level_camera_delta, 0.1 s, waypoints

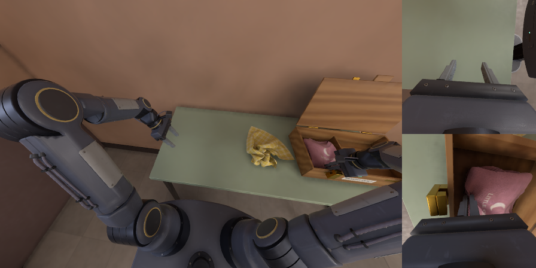R 610 599 273, -1 97 25, -3 -25 97, 4. L -135 551 398, 49 87 -7, -14 0 -99, 60. Base. Camera 651, 0 79 62, 100 0 0

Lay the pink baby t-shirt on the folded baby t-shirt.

R500500500498505500508 L499500500500500500500 B500500500
